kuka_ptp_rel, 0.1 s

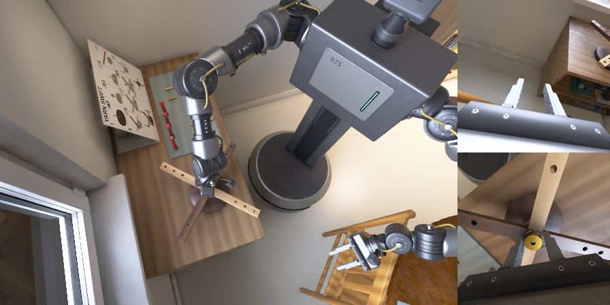R joints 96 11 -133 81 -50 11 -151, 571 -169 110, 0 -1 -100, 73 69 -1, 39. L joints 30 76 -67 126 -10 -31 -105, 466 341 151, 68 -31 -67, -42 -91 0, 41. Torso joints 794. Base. Camera 729 47 1142, -29 -23 -93, -67 75 2

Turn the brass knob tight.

R: PTP_REL {A1 -0.02, A2 0.01, A3 0.05, A4 -0.02, A5 -0.04, A6 -0.02, A7 0.20}
R: GRIP(20.4)
